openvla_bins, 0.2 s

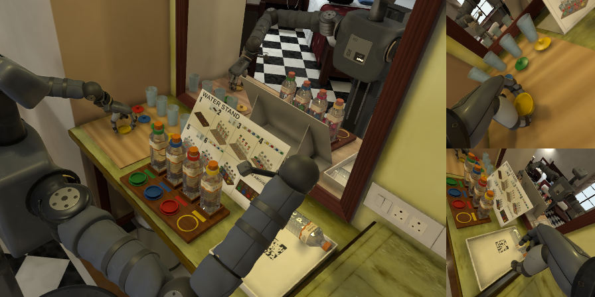R 129 135 904, -8 78 62, 18 -60 78, 24, tips 15 20 124, 15 74 126, 6 44 74, -10 40 66, -22 39 60. L -411 -86 1587, -8 78 62, -82 30 -48, 50, tips 15 -13 124, 24 -78 125, 6 -79 125, -10 -41 64, -21 -39 58. Base. Camera 966, 7 -78 -62

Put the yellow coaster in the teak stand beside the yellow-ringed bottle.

128 128 128 128 128 128 63 128 128 128 128 128 128 128 128 128 128 128 128 128 128 128 128 118 119 128 129 129 94 128 126 128 128 130 128 128 130 128 128 128 127 128 128 127 128 128 128
